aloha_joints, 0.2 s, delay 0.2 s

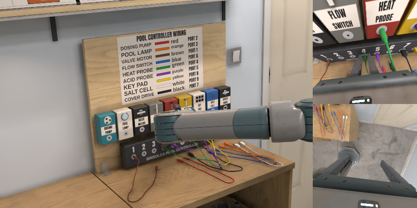R joints -9 135 42 93 -41 108 -147, 425 -378 560, 0 0 -100, 0 -100 0, 128. L joints 82 44 -98 95 38 -55 73, 813 273 74, 72 1 -70, 1 -100 0, 21. Torso joints 667. Base. Camera -644 1184 783, 82 -49 -29, -53 -85 -5
[1.436, 0.762, -1.709, 1.659, 0.668, -0.961, 1.268, 0.16, -0.162, 2.352, 0.739, 1.627, -0.721, 1.887, -2.569, 1.00, 0.667, 0.000, 0.000, 0.000]

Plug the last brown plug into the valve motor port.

[1.552, 0.864, -1.705, 1.902, 0.739, -1.106, 1.296, 0.16, -0.162, 2.354, 0.740, 1.621, -0.720, 1.891, -2.571, 1.00, 0.665, 0.000, 0.000, 0.000]
